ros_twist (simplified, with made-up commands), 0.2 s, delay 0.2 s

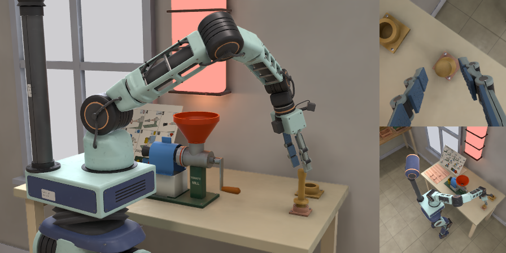R 522 -358 161, 28 -20 -94, -58 -82 0, 54. Base. Camera -875 -852 573, 82 54 -20, 55 -84 -1

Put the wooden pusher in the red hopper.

twist: {linear: {x: 0.003, y: -0.003, z: -0.023}, angular: {x: 0.00, y: 0.00, z: 0.00}}
gripper: {position: 0.054}
cmd_vel: {linear: {x: 0.000, y: 0.000}, angular: {z: 0.00}}
